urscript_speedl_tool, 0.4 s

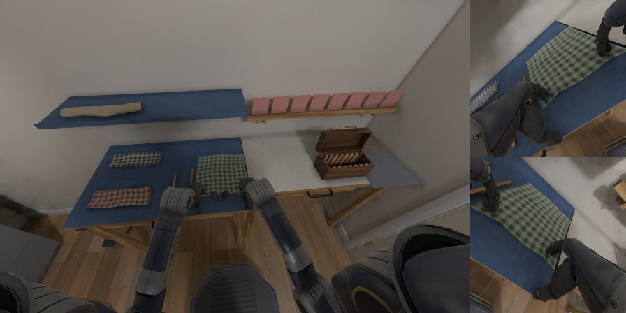R 43 624 315, 0 100 -8, -14 8 99, 80, tips 15 -1 125, 24 94 126, 7 95 125, -10 40 66, -21 39 60. L -147 624 294, 3 100 -7, 6 -8 -100, 80, tips 15 0 124, 24 -94 125, 6 -95 125, -10 -40 66, -21 -39 59. Base. Head -6 49. Camera 1443, 0 75 66, 100 0 0

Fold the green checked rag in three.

speedl(in_tool([0.001, -0.009, 0.001, 0.00, 0.00, 0.00]), a=5) # right
rq_move(46) # right
set_thumb([0.000, 0.000, 0.000]) # right
set_index([0.000, 0.000, 0.000]) # right
set_middle([0.000, 0.000, 0.000]) # right
set_ring([0.000, 0.000, 0.000]) # right
set_little([0.000, 0.000, 0.000]) # right
speedl(in_tool([0.000, 0.010, 0.000, 0.00, 0.00, 0.00]), a=5) # left
rq_move(46) # left
set_thumb([0.000, 0.000, 0.000]) # left
set_index([0.000, 0.000, 0.000]) # left
set_middle([0.000, 0.000, 0.000]) # left
set_ring([0.000, 0.000, 0.000]) # left
set_little([0.000, 0.000, 0.000]) # left
set_base([0.000, 0.000, 0.000])
set_head([0.00, 0.00])
